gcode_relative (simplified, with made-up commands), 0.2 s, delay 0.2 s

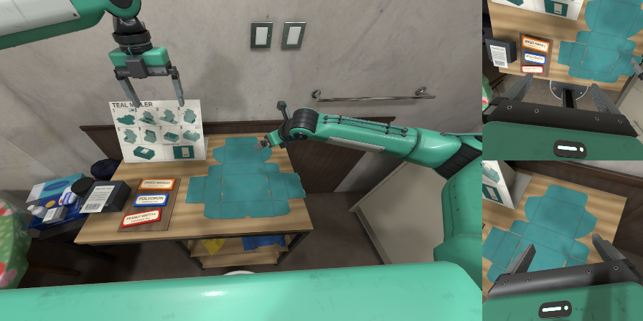R 626 -144 199, 54 30 -79, 50 -87 2, 110. L 560 198 420, 0 0 -100, 0 -100 0, 110. Base. Camera 134 -4 640, 67 -4 -74, -5 -100 0

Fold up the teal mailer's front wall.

T1 G91 G1 X-21.2 Y-5.8 Z-13.9 A-2.6 B9.1 C-7.6 S110.0
